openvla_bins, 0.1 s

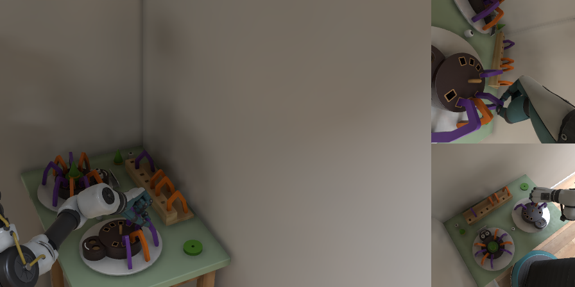R -191 212 1581, 57 66 49, -2 -59 81, 0, tips 16 36 124, 16 56 126, 6 45 63, -10 43 55, -22 41 51. Base. Camera 1156, 7 -84 -54

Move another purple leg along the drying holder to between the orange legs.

128 130 129 128 128 128 0 128 128 128 128 128 128 128 128 128 128 128 128 128 128 128 128 128 128
